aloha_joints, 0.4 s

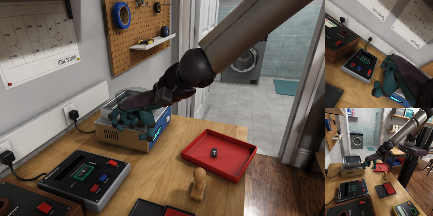R joints -50 56 -34 94 -18 -8 59, 644 235 141, 20 8 -98, 98 0 20, 26, tips 16 18 106, 16 76 107, 7 43 74, -10 40 66, -22 39 59. Torso joints 819. Camera 410 606 438, 33 -83 -45, -93 -36 -2
[-0.866, 0.973, -0.602, 1.636, -0.311, -0.140, 1.038, 0.28, 0.016, 0.018, 0.106, 0.016, 0.076, 0.107, 0.007, 0.043, 0.074, -0.010, 0.040, 0.066, -0.022, 0.039, 0.059, 0.819]

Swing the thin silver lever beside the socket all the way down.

[-0.974, 0.966, -0.724, 1.739, -0.282, -0.241, 1.097, 0.28, 0.016, 0.018, 0.106, 0.016, 0.075, 0.107, 0.007, 0.043, 0.074, -0.010, 0.041, 0.066, -0.022, 0.039, 0.059, 0.818]
